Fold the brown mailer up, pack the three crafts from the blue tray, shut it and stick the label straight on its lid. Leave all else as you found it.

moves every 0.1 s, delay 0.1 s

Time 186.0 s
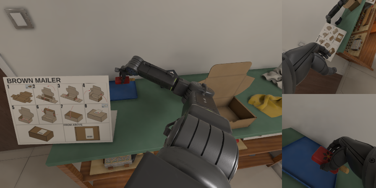C542 R470605406465593509479483596050t512505605i517568605m503567606r490566602l477571592e554580340 L383577231492594533461527412040t512487604i517434605m503434606r489434602l477432592e410553133 E443541

R564488446499491499500e549525445
R565490446500491499500e545525439
R565493444500492498500t501520498i500492499l500499500e539524434
R563495443500492498500e535521430
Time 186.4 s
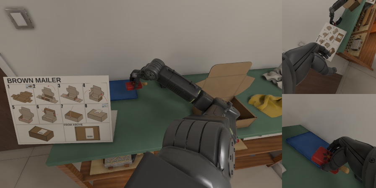C542 R489601389465593505469484594050t511505604i517568605m503567606r490566602l477571592e570588323 L383577231492594533461527412040t512487604i517434605m503434606r489434602l477432592e410553133 E443541

R562497442499492498500e531516427
R561499441499491499500e527511423
R561499441499492499500e523506419
R563500443e517502416
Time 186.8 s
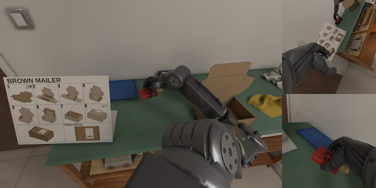C542 R508600371465594502461484591050t512505605i517568605m503567606r490566602l477570592e580595300 L383577231492594533461527412040t512487604i517434605m503434606r489434602l477432592e410553133 E443541

R566500447499500499500e510499415
R570500455499508500500e503497416
R575501464499517500500
R578501474499525500500
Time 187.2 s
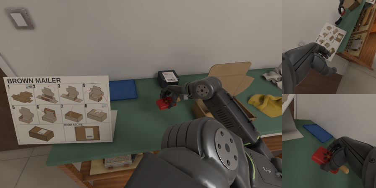C542 R528600354465594502460484590050t512505605i517568605m503567606r490566602l477570592e584595274 L383578231492594533461527412040t512487604i517434605m503434606r489434602l477432592e410553133 E443541

R581502482499532499500e483502444
R581502491499537499500e483505459
R580502499499540499500
R577501507500543500500
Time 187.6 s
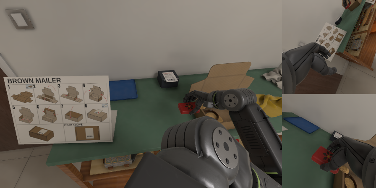C542 R553601348467594512489484598050t512505605i517568605m503567606r490566602l477570592e580596254 L383577231492594533461527412040t512487604i517434605m503434606r489434602l477432592e410553134 E443541

R575501514500545500500
R572500520500546500500
R570500523500546499500t502519498m501493498l500499500e508500520
R569500525500546499500
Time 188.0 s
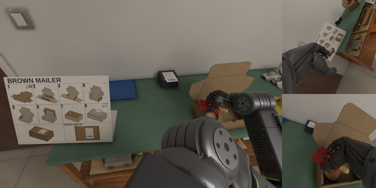C542 R576601352475594525535485593049t512505605i517568605m503567606r490566602l477570592e578597253 L383577231492594533461527412040t512487604i517434605m503434606r489434602l477432592e410553134 E443541

R569500526500546499500
R567502526500546499500
R564505525500544499500e508501544
R550517520501535498500e502503533
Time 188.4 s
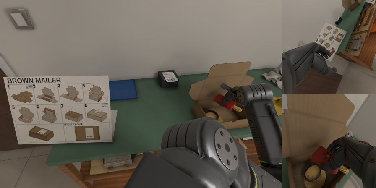C542 R598601360490594532574486565049t514505604i517568605m504567605r490565602l477569592e581597263 L383577231492594533461527412040t512487604i517434605m503434606r489434602l477432592e410553134 E443541

R534532513501524498500t499520498l500499500e495509518
R518544506e489515505
R508550502500506499500e485518497
R503546500e485516495
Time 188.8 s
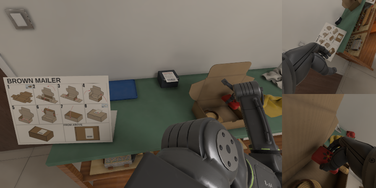C542 R612609366501594534591485539049t513505604i517568605m504567605r490565602l477568592e581599271 L383577231492594533461527412040t512487604i517434605m503434606r489434602l477432592e410553133 E443541

R501538500e487513495
R500530499e490510496
R500523499
R500515499
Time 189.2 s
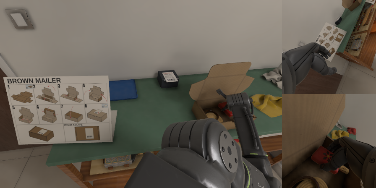C542 R613623366502594534591484538049t513505604i517568605m504567605r490565602l477568592e577604269 L383578231492594533461527412040t512487604i517434605m503434606r489434602l477432592e410553133 E443541

hold
R500503500
hold
hold
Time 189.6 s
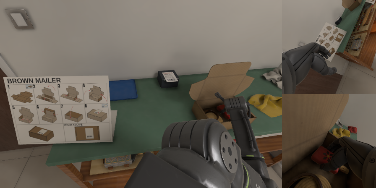C542 R613626366502594534591484538049t513505604i517568605m504567605r490565602l477568592e575605269 L383577231492594533461527412040t512487604i517434605m503434606r489434602l477432592e410553133 E443541

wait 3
R500500500
hold
hold
Rt499512499i500495500m500496499r500498500
R500499500t500502500i500499500m500499500r500499500
R500498500t500499500i500501500m500501500r500501500l500501500
Rt500499500i500502500m500502500r500502500l500502500
R500496500t500499500i500502500m500502500r500503500l500503500
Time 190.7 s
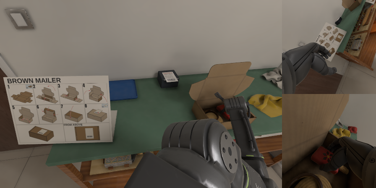C542 R613626366502594534591484538053t513503604i517569605m504568605r490566602l477568592e575605269 L383577231492594533461527412040t512487604i517434605m503434606r489434602l477432592e410553133 E443541

R500492500t500498500i500505500m500504500r500505500l500505500
R500478500t500495500i500508500m500509500r500511500l500508499
R499463500t500497500
R497447498500497500500t500499500m500506500
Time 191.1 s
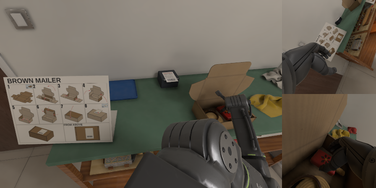C542 R613622366502594534591484537062t513500604i517576605m504574605r489574602l477576591e576604269 L383577231492594533461527412040t512487604i517434605m503434606r489434602l477432592e410553133 E443541

R491440495500493500500l500502499e520476499
R479450488499481499500
R466466481499470499500
R457482475499461498500
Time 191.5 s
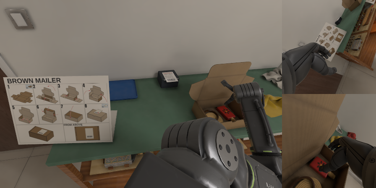C542 R609606364499594534587484547065t513500604i517578605m504578605r490578602l477577591e581598269 L383577231492594533461527412040t512487604i517434605m503434606r489434602l477432592e410553133 E443541

R452491472499458499500
R451496472499456499500e490498462
R450498472499456499500e489500468
R449499474499456499500e491498473
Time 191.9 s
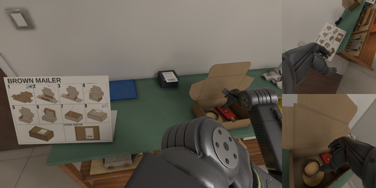C542 R593602355487595529557484581065t513500604i517578605m504578605r490578602l478576591e581594256 L383577231492594533461527412040t512487604i517434605m503434606r489434602l477432592e410553134 E443541

R448498475499456498500e496492477
R446496477500456498500e499490483
R444495478500455497500e502491490
R441493481501456496500
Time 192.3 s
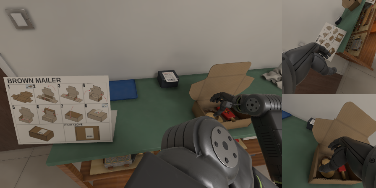C542 R576602347478596519512483598065t513500604i517578605m504578605r490578602l478576591e579593248 L383577231492594533461527412040t512487604i517434605m503434606r489434602l477432592e410553134 E443541

R440493483501457496500
R445492485501461496500
R453493488501467497500
R469495492501478498500
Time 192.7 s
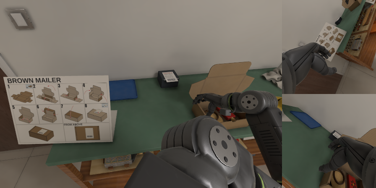C542 R558599341477597510467483593065t513500604i517578605m504578605r490578602l478576591e581591248 L383577231492594533461527412040t512487604i517434605m503434606r489434602l477432592e410553134 E443541

R483498496
hold
R498500500500498501500
hold
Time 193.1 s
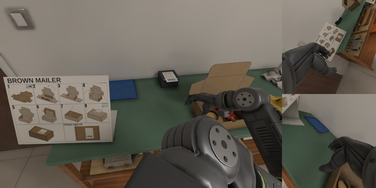C542 R552598340477597507454483587065t513500604i517578605m504578605r490578602l478576591e582590251 L383577231492594533461527412040t512487604i517434605m503434606r489434602l477432592e410553134 E443541

hold
hold
B498498496
B490492485
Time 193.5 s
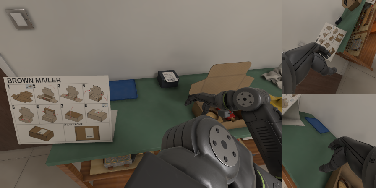C542 R552598340477597507454482587065t513500604i517578605m504578605r490578602l478576591e582590251 L383577231492594533461527412040t512487604i517434605m503434606r489434602l477432592e410553133 E443541

B480485470
B470477455
B461471443
B455467434
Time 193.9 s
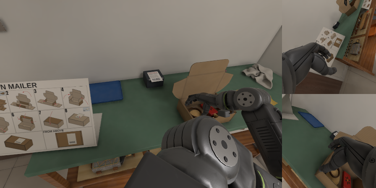C542 R553598340477597507454483587065t513500604i517578605m504578605r490578602l478576591e580590252 L384578231492594533461528412040t512487604i517434605m503434606r489434602l477432592e410553131 E443541

B452466429
B452466429
B455468433
B461472442
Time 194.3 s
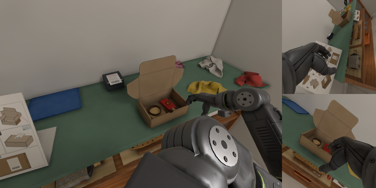C542 R552598340476597507454483587065t513500604i517578605m504578605r490578602l478576591e578590252 L383577231492594533461527412040t512487604i517434605m503434606r489434602l477432592e409553130 E443541

B469477453
B478483467
R497499499 B489491483
B497494492
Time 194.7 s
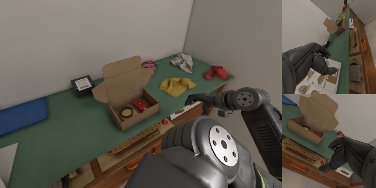C542 R551598340476597507454482587065t513500604i517578605m504578605r490578602l478576591e580590251 L383577231491594533461527412040t512487604i517434605m503434606r489434602l477432592e408553133 E443541

B499487488
B498474476
B495461464
B493450455
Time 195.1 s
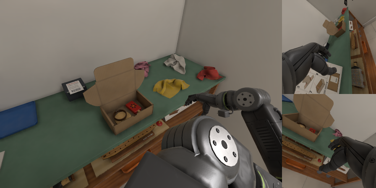C542 R553597341477597508454482587065t513500604i517578605m504578605r490578602l478576591e582590252 L384578232492594533461528412040t512487604i517434605m503434606r489434602l477432592e412553132 E443541

B492443448
B491438443
B490436440
B490437441
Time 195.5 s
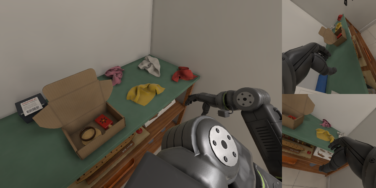C542 R552598340477597507454483587065t513500604i517578605m504578605r490578602l478576591e580590250 L383577231492594533461527412040t512487604i517434605m503434606r489434602l477432592e410553129 E443541

B491441445
B492446450
B493455458
B495466468
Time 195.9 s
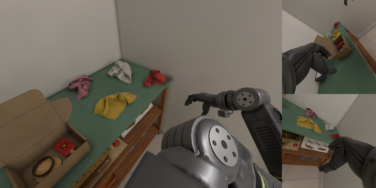C542 R552598340476597507454483587065t513500604i517578605m504578605r490578602l478576591e580590249 L383577231492594533461527412040t512487604i517434605m503434606r489434602l477432592e409553129 E443541

B497478480
B499491491
hold
hold
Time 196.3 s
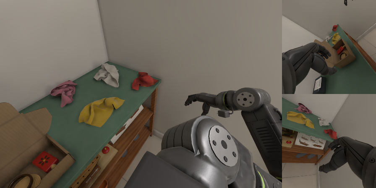C542 R551598339476597507454483587065t513500604i517578605m504578605r490578602l478576591e581590250 L383577231492594533461527412040t512487604i517434605m503434606r489434602l477432592e409553132 E443541

hold
hold
hold
hold
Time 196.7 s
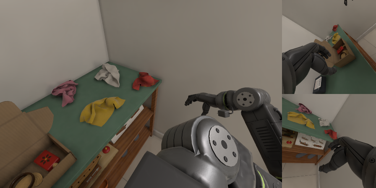C542 R552598340476597507454482587065t513500604i517578605m504578605r490578602l478576591e582590251 L383577231492594533461527412040t512487604i517434605m503434606r489434602l477432592e410553133 E443541

hold
E502500
E516501
E544503
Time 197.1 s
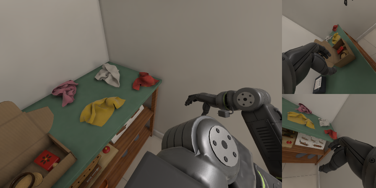C542 R552598340477597507454482587065t513500604i517578605m504578605r490578602l478576591e582590250 L383577232492594533461527412040t512487604i517434605m503434606r489434602l477432592e409553134 E443541

E578506
E610508
E631510
E640511
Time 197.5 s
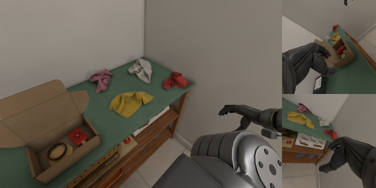C543 R585598316480597514485482597065t513500604i517578605m504578605r490578602l478576591e584590221 L390577269503594534434527430040t512487604i517434605m503434606r489434602l477432592e383552168 E462543

E633511
E613509
E582506
hold
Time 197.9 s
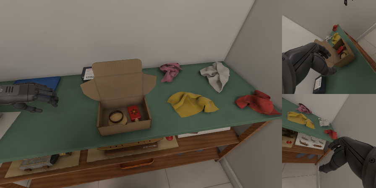C546 R617597258491597523538482591065t513500604i517578605m504578605r490578602l478576591e567589178 L426576320520594527407527474040t512487604i517434605m503434606r489434602l477432592e367551237 E493545

hold
hold
hold
hold
hold
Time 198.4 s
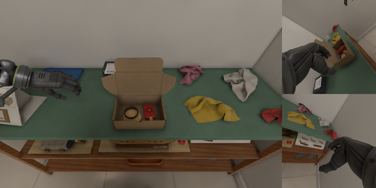C546 R619597244493597524548482586065t513500604i517578605m504578605r490578602l478576591e560589170 L436576327523594525405527485040t512487604i517434605m503434606r489434602l477432592e369551252 E500546

hold
Rt502501500i500501500
Rt519510501i501510498m500506500r500502500l499503499
Rt541534493i502522493m500521499r499510498l498506498
Rt546555478i504535482m500535493r498525494l495512494
Rt525567463i504531480m500539485r497533488l492520487
Rt496559464r497528486l492519485
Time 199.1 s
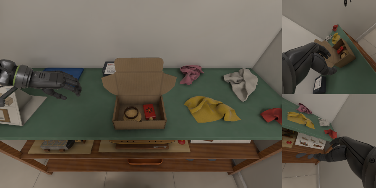C546 R619597244493597524548482586058t552528599i519600598m504598605r489589601l476582589e560589170 L436576327523594525405527485040t512487604i517434605m503434606r489434602l477432592e369551252 E500546

Rt485537475i501508492m500511491r498514490l493515486
Rt488516490i501504496m500506493r499507494
Rt492505498m500506494r499506493
R500501507500499499500m500505496l499503496
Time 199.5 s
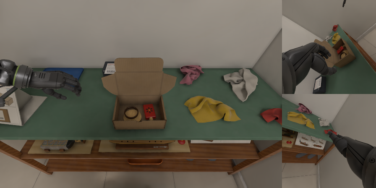C546 R619597244493597524548482586024t551586562i522620583m504624590r486617587l467600576e560589170 L436576327523594525405527485040t512487604i517434605m503434606r489434602l477432592e369551252 E500546

R497503524501496497500t497501500i500500499m500502498
R494506546503492495500i500499500
R492509568504487493500i500500499m500501498
R490510582505485492500i500501500m500502497
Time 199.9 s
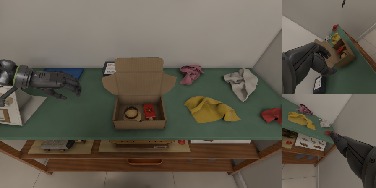C546 R618597250495597524545481587024t547587562i523620581m504627588r485621582l467601575e564590172 L436576327523594525405527485040t512487604i517434605m503434606r489434602l477432592e369551252 E500546

R488510591506483491500m500502497
R483510594506482490500
R476508593507480491500
R466506590507479492500
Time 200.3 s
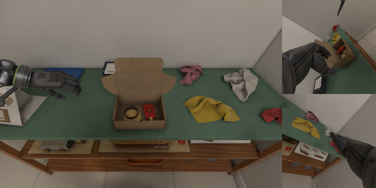C546 R615601277499596528527473593024t547587562i523621581m504627589r485621582l467601574e580596183 L436576327523594525405527485040t512487604i517434605m503434606r489434602l477432592e368551252 E500546

R454503584507477493500i500500499
R443500576507476495500
R433496567506474497500i500499500
R425494559506474499500
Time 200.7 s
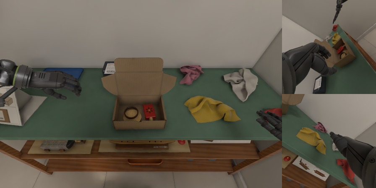C546 R602603305498594534501466594024t547587562i523621581m504627589r485621582l467601574e596600201 L436576327523594525405527485040t512487604i517434605m503434606r489434602l477432592e368551251 E500546

R420491552505474500500i500500501e528498564
R416488546505474501500e523496568
R414483539504475501500e518494573
R412478531503477501500l500502498e511494577
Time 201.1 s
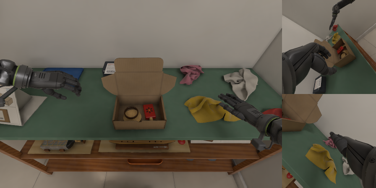C546 R578601323489592537475461589024t547587562i523621581m504627589r485621582l467602574e606599221 L436576327523594525405527485040t512487604i517434605m503434606r489434602l477432592e368551251 E500546

R411472521501479501500i500500499e500497581
R410466513500481500500e487501585
R410461505499483500500i500500499e483492589
R411456502499487500500l500500499e482476593
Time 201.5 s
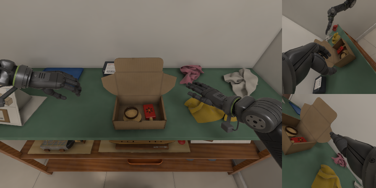C546 R549593332481592535455460580023t547587562i523620581m504627589r485621582l467603572e608598246 L436576327523594525405527485040t512487604i517434605m503434606r489434602l477432592e368551251 E500546

R413452501499493500500e478459597
R420451505500501500500e469449595
R432453510500510500500l500499500e469435586
R443457514501517500500e475408574
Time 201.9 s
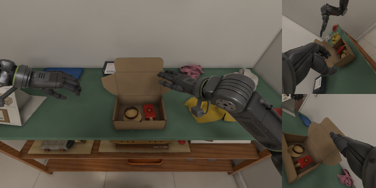C546 R522579334479593531447462576024t547587562i523620581m504627589r485621581l467602574e601589277 L436576327523594525405527485040t512487604i517434605m503434606r489434602l477432592e369551251 E500546

R450463518501522500500e476379561
R455476526500528500500l499503496e465359547
R460488534498533500500e445359532
R468498538498535500500e433382519
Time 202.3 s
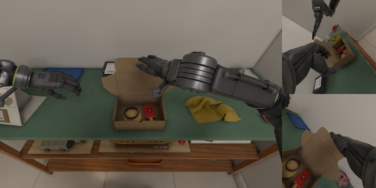C546 R503568339486593534464463586024t547587562i523620581m504627589r485621581l467600575e591556299 L436576327523594525405527485040t512487604i517434605m503434606r489434602l477432592e369551251 E500546

R475504536499532500500e431412509
R484508526500523500500e447445503
R492511514e466471501
R498510502e482485499
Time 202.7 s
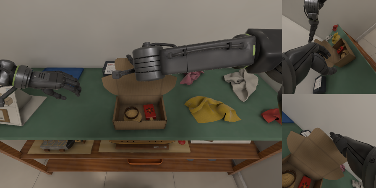C546 R494569350498594534494466594024t547587562i523620581m504627588r485621581l467601574e572525304 L436576327523594525405527485040t512487604i517434605m503434606r489434602l477432592e369551251 E500546

R501507493e491489498
R501505486e493487496
R501503482e493481493
R501503481e493482493
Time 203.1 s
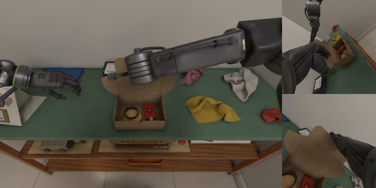C546 R493572350499594534499466594024t547587562i523620581m504627588r485621581l467602574e567520304 L436576326523594525405527485040t512487604i517434605m503434606r489434602l477432592e369551251 E500546

R501504481e493484494
R501507481e491485494
R501509480m500502498e489483493
R502510484m501501498l501500500e489486494
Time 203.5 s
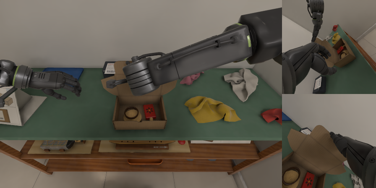C546 R493574344499594535499465594025t547587562i523620581m503629586r485621581l467602573e566514302 L436576327523594525405527485040t512487604i517434605m503434606r489434602l477432592e369551251 E500546

R501509490i500499501m501500499l500502497e490489495
R501509494i500499501m501499500r500499501e491492497
R501510495r500499501l499501498e491494497
R501512494m500498501l499501498e491495498
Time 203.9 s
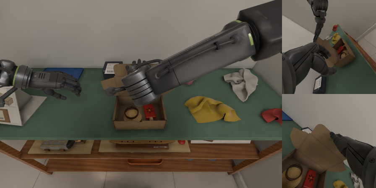C546 R493575341499593536499464593027t547587562i523621580m504632582r485622580l467602573e562509300 L436576327523594525405527485040t512487604i517434605m503434606r489434602l477432592e369551251 E500546

R501514493i500499502m500498501r500499502l499501498e491495498
R501516493m501497502e491497499
R502519493m501497502r500499502l499501498e490498500
R502525493i500497504m501496503l500500498
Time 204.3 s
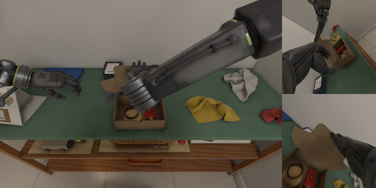C546 R493577339500592538499462592029t547587562i523624577m503634580r485625578l467603572e559507299 L436576327523594525405528485040t512487604i517434605m503434606r489434602l477432592e369551252 E500546

R502530493m501496503r501497505
R502530494i500496506r501496506
R501524493496500500500i500495506m500497503r501495506l500500499
R501519493i499494507r500495506l500499502
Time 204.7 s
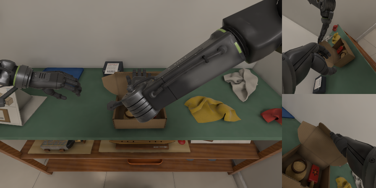C546 R494584336500593537499463593027t547587562i523623578m504630583r485625578l467603570e556508300 L436576327523594525405527485040t512487604i517434605m503434606r489434602l477432592e369551251 E500546

R501516494i499496505m499499503l500500501
R501515498i499495506r500496505e495508505
R501514501m500499502l500500501
R501513502m500499502r500496504
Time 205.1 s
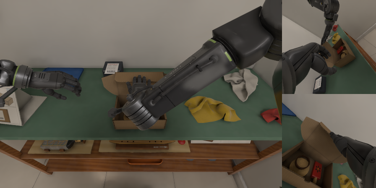C546 R494589334500593536499464593025t547587562i522621582m504630584r485622582l467603571e554511302 L437576327523594525405527485040t512487604i517434605m503434606r489434602l477432592e369551251 E500546

R501511501r501495505l500501500
R501502500i500497504
R502490498r500498502
R506475495l500500499e513483489
